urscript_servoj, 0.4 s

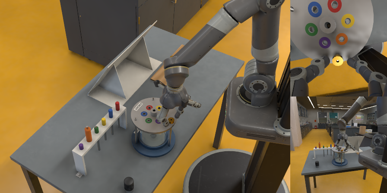R joints 4 3 31 133 -16 51 143, 382 159 207, 0 0 -100, -60 -80 0, 40, tips 0 -33 176, 30 125 156, 0 30 178, -30 125 156. Torso joints 750. Base. Camera 291 1197 1431, 13 -67 -73, -98 -19 0
servoj([0.0745, 0.0568, 0.5472, 2.3290, -0.2831, 0.8908, 2.4925])
rq_move(188)
set_thumb([0.000, -0.033, 0.176])
set_index([0.030, 0.125, 0.156])
set_middle([0.000, 0.030, 0.178])
set_ring([-0.030, 0.125, 0.156])
set_torso([0.750])
set_base([0.000, 0.000, 0.0000])

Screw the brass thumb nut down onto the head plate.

servoj([0.0966, 0.0558, 0.5672, 2.3315, -0.2818, 0.8861, 1.7773])
set_index([0.030, 0.128, 0.153])
set_ring([-0.030, 0.128, 0.154])
set_base([0.000, 0.000, -0.0002])
